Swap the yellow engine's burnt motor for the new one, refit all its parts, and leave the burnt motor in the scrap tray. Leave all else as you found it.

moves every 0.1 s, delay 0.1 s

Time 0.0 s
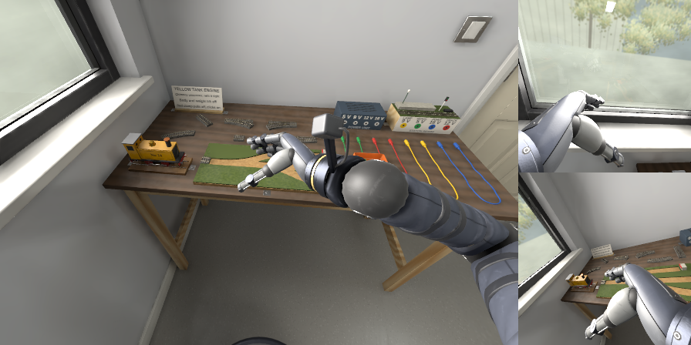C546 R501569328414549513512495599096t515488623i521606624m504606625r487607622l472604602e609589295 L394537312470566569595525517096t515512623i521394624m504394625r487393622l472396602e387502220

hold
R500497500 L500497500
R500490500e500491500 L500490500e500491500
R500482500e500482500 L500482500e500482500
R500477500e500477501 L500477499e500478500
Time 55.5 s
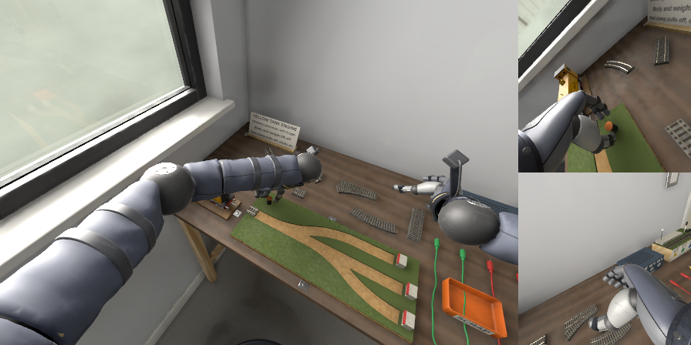C546 R605604345480564574596500527076t515502624i521592625m504592625r488593622l472594607e644561245 L514636361500600500585500447035t515478625i524428625m506428626r490461565l479461559e463574315

R458500505500494500500 L481471496503512503500e469480507
R450500506500493500500 L477476495504515503500e465479506
R447499507500492500500 L475478495504517504500
R448499507500491500500 L474478494504517504500
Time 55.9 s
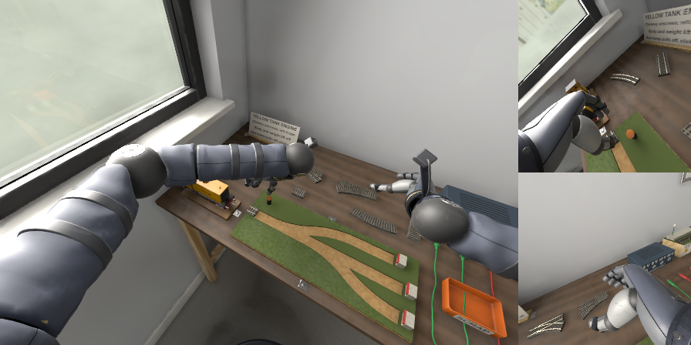C546 R588604347473564572594500535076t515502624i521592625m504592625r488593622l472594607e639578253 L506623360497600505575506434042t515482624i524425625m506425626r490460566l479461559e450565318

R448500507500491500500e474532532 L474479493504517504500
R448500506500492500500e471528533 L473480493504517504500
R448499506501492500500e469526532 L472482493504517504500
R448500507500491500500e467522530 L471484493505516504500
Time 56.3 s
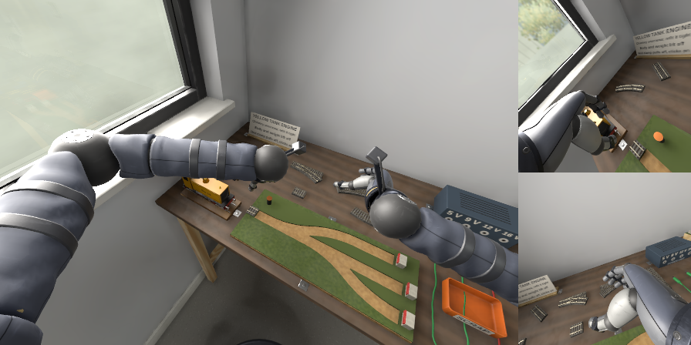C546 R564604349464564567588500547076t515502624i521592625m504592625r488593622l472594607e627594268 L494614357493599513554515417042t515482624i524425625m506425626r490460566l479461559e432557317

R448500507500491500500e466519529 L469485492507516503500
R448500506500492500500e465515528 L467487490509515502500
R449500506500492500500e464512526 L465491489509515501500
R448499507500491500500e464510524 L463493489509515501500
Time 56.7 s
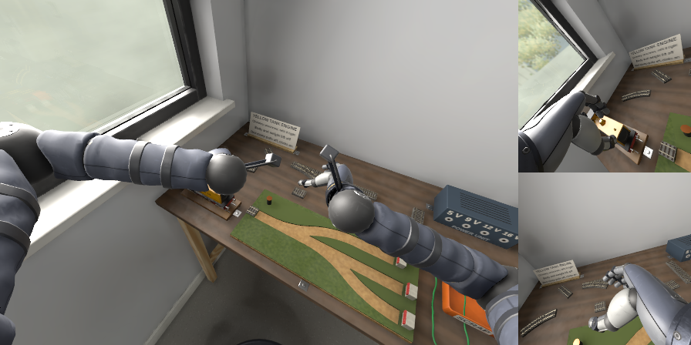C546 R541604352455564562581500558076t515502624i521592625m504592625r488593622l472594607e611602281 L480607354493596526531527409042t515482624i524425625m506425626r490460566l479461559e413551311

R448499507500491500500e464507523 L462495488510515501500
R449500507500492500500e464505521 L463495488510515501500
R449501507500492500500e464503519 L463495488510515501500
R449503508500492501500e465502517 L463495488510514501500
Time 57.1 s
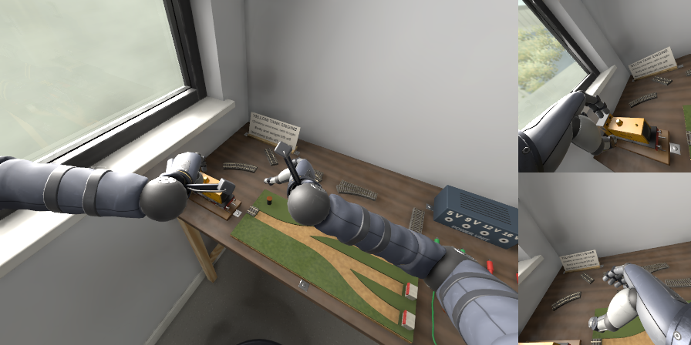C546 R517604355448565556573500568076t515502624i521592625m504592625r488593622l472594607e595606291 L464604349499591541509541409042t515482624i524425625m506425626r490460566l479461559e390549293

R449506509500492501500e465501514 L463495489510514500500
R450509511500492500500e466500511 L466496490509513500500
R452513513500492500500e467500509 L474497492507510501500
R454517514500493500500e468500507 L484498495504507501500
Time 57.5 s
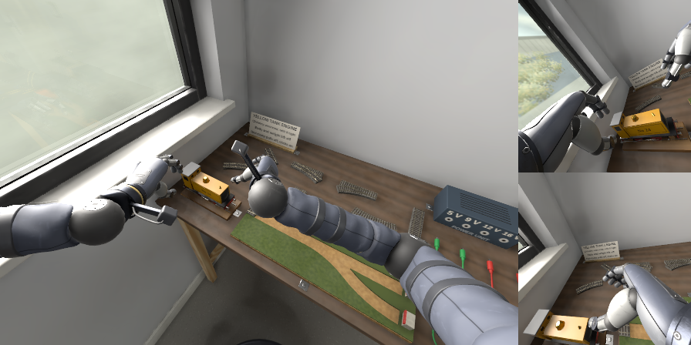C546 R494607359441565549564500577076t515502624i521592625m504592625r488593622l472594607e579606298 L449602345508584554489554417042t515482624i524425625m506425626r490460566l479461559e372552264

R455519516500494500500e467498506 L493499498
R456519516500494501500e468497505
R460521514500494501500e471498502 L500501501
R469524511500495500500e476500499
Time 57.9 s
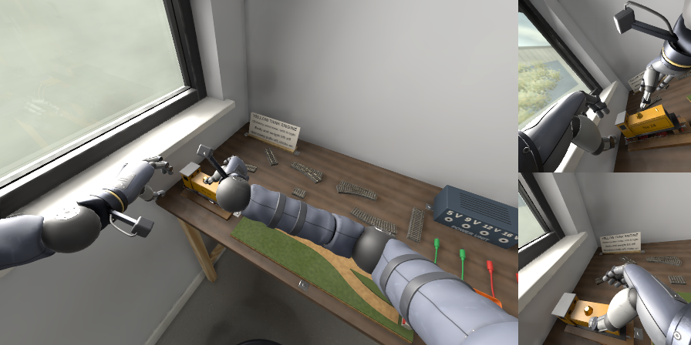C546 R473615365436565542555500583076t515502624i521592625m504592625r488593622l472594607e563605301 L444601343511582556484557420042t515482624i524425625m506425626r490460566l479461559e369553255

R481527508e484503496
R492528505t500502500i500499500m500499500r500495500l501495502e491506495
R498523502t500511501i500494501m500497500e497506495
R501514501t500502500i500498500m500498500r500499500l500499500
